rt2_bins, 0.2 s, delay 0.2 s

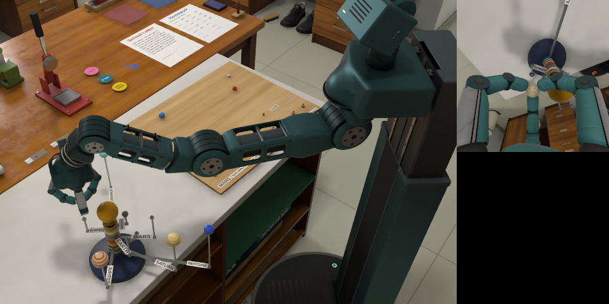R 720 115 224, 0 0 -100, -99 14 0, 17, tips 0 -17 136, 14 8 136, -15 8 136. Base. Camera 420 936 1167, -5 -72 -69, -100 5 2

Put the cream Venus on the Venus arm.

0 128 129 119 128 128 128 251 128 128 128 128 128 128 128 128 128 128 128 128
